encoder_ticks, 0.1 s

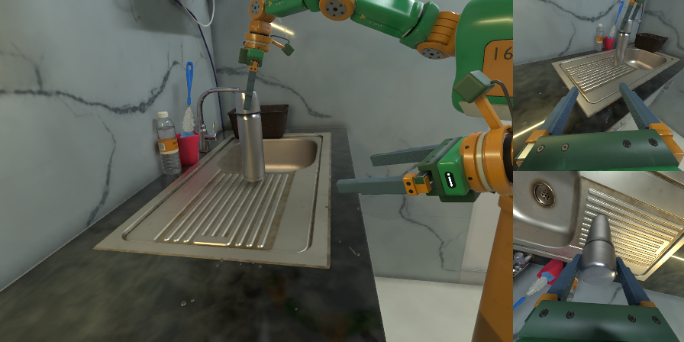R joints 123 29 104 51 59 76 134, 346 -530 227, 21 -14 -97, 51 86 -1, 64. L joints 66 37 -84 92 -44 27 -62, 411 -71 175, 15 -94 -31, -97 -20 14, 80. Torso joints 837. Camera 743 213 342, -45 -82 -35, -86 50 -7
3443,2373,3235,2634,2719,2908,3575,64,2800,2472,1096,3095,1544,2358,1339,80,837

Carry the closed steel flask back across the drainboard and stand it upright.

3440,2368,3238,2648,2722,2899,3567,54,2799,2472,1096,3096,1544,2358,1339,80,837
